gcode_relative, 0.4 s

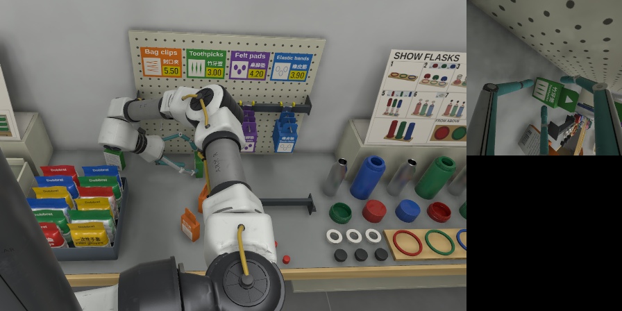R 657 -218 51, 19 -72 -67, -29 -69 67, 72, tips 0 -33 199, 40 24 200, -40 23 199. Base. Camera -147 -108 925, 66 -21 -72, -22 -97 9

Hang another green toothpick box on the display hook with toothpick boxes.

G91 G1 X-1.1 Y-6.2 Z-5.3 A0.0 B0.0 C0.0 S71.6
